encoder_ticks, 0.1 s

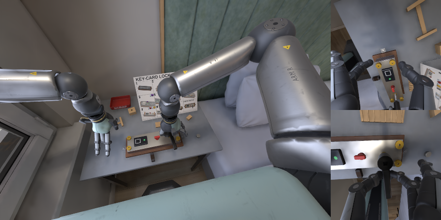R joints 109 22 -114 126 -70 5 -82, 391 -97 129, 1 -6 -100, 5 -100 6, 11, tips 0 -14 143, 23 79 144, 0 14 146, -23 77 145. L joints 118 40 -122 125 -67 9 -28, 436 191 154, 0 0 -100, 95 -32 0, 59, tips 0 39 145, 23 -100 131, 0 -38 147, -23 -99 132. Torso joints 650. Base. Camera 130 -14 657, 63 -13 -77, -20 -98 0
3294,2299,751,3485,1251,2107,1117,11,0,-14,143,23,79,144,0,14,146,-23,77,145,3389,2499,656,3467,1291,2156,1731,59,0,39,145,23,-100,131,0,-38,147,-23,-99,132,650,0,0,2048

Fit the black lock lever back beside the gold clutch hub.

3287,2298,747,3484,1254,2099,1117,0,0,15,126,23,78,145,0,-30,115,-23,77,145,3389,2499,656,3467,1291,2156,1731,59,0,39,145,23,-103,129,0,-37,147,-23,-103,128,650,0,0,2048
